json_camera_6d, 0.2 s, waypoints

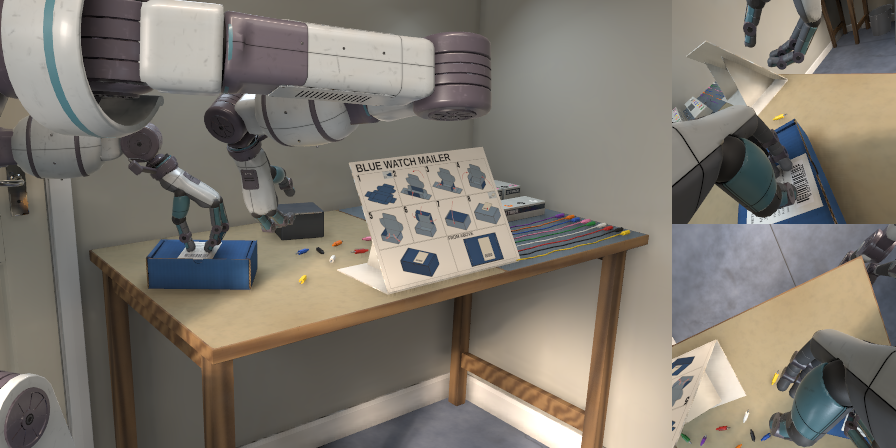R -102 -43 1497, 37 20 91, -12 98 -17, 32, tips 21 32 153, 30 84 155, 6 84 154. L -300 42 1588, -1 96 27, -100 1 -8, 18, tips 21 -39 153, 30 -77 154, 6 -77 154. Base. Camera 557, 1 -96 -26
{"right": {"position": [-0.102, -0.043, 1.497], "rotation": [0.921, 0.048, -0.387, -0.121, 0.979, -0.165], "gripper": 0.032, "thumb": [0.021, 0.032, 0.153], "index": [0.030, 0.084, 0.155], "middle": [0.006, 0.084, 0.154]}, "left": {"position": [-0.300, 0.042, 1.588], "rotation": [0.084, 0.265, -0.961, -0.996, 0.010, -0.084], "gripper": 0.018, "thumb": [0.021, -0.039, 0.153], "index": [0.030, -0.077, 0.154], "middle": [0.006, -0.077, 0.154]}, "base": [0.000, 0.000, 0.000]}

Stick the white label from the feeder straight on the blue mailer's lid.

{"right": {"position": [-0.102, -0.043, 1.498], "rotation": [0.921, 0.048, -0.387, -0.121, 0.979, -0.166], "gripper": 0.032, "thumb": [0.021, 0.032, 0.153], "index": [0.030, 0.084, 0.155], "middle": [0.006, 0.085, 0.154]}, "left": {"position": [-0.299, 0.050, 1.590], "rotation": [0.096, 0.261, -0.961, -0.995, 0.014, -0.095], "gripper": 0.017, "thumb": [0.022, -0.039, 0.153], "index": [0.030, -0.077, 0.154], "middle": [0.006, -0.077, 0.154]}, "base": [0.000, 0.000, 0.000]}
